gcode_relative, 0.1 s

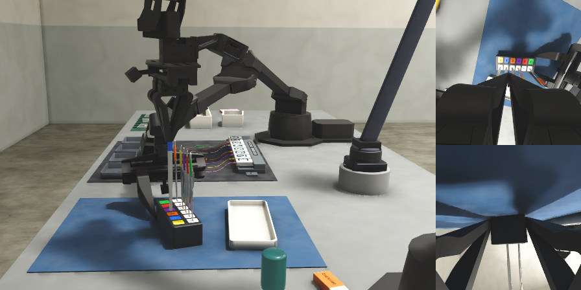R 392 158 16, -15 83 -54, -98 -17 2, 46. L 383 240 166, -1 -2 -100, 29 -96 1, 1. Camera 346 893 301, -5 -97 -23, -100 5 1

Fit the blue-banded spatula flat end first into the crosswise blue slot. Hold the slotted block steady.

T1 G91 G1 X0.0 Y0.0 Z0.0 A0.0 B0.0 C0.0 S43.0
T2 G91 G1 X-0.4 Y0.3 Z0.3 A0.0 B0.0 C0.0 S0.0
